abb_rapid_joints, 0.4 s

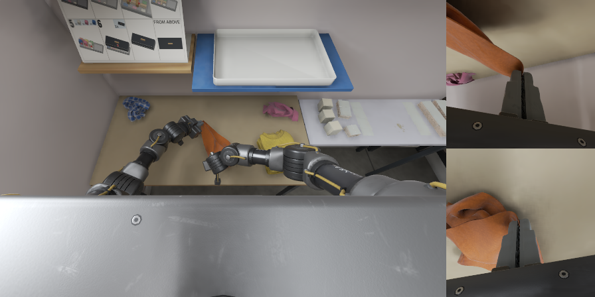R joints 38 1 -92 68 -31 -55 102, 432 47 792, 35 12 -93, -33 94 -1, 2. L joints 20 10 -24 63 -23 -21 -4, 634 121 858, 65 -44 -61, 69 69 24, 2. Torso joints 942. Base. Head 0 64. Camera 113 0 1616, 44 0 -90, 0 -100 0
T_ROB_R: MoveAbsJ [38.4,1.4,-91.5,68.3,-31.3,-55.3,102.1], vmax, fine, tool0;
T_ROB_R: g_MoveTo 1.6;
T_ROB_L: MoveAbsJ [20.0,10.1,-24.0,63.1,-22.9,-21.2,-3.6], vmax, fine, tool0;
T_ROB_L: g_MoveTo 1.8;
Set_torso [942.0];
Set_base [0.0,0.0,0.0];
Set_head [0.1,63.9];

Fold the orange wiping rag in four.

T_ROB_R: MoveAbsJ [42.2,8.1,-94.9,82.1,-30.8,-52.0,98.4], vmax, fine, tool0;
T_ROB_R: g_MoveTo 0.0;
T_ROB_L: MoveAbsJ [14.6,8.5,-16.7,70.7,-23.4,-26.2,7.9], vmax, fine, tool0;
T_ROB_L: g_MoveTo 0.0;
Set_base [-0.1,0.0,0.0];
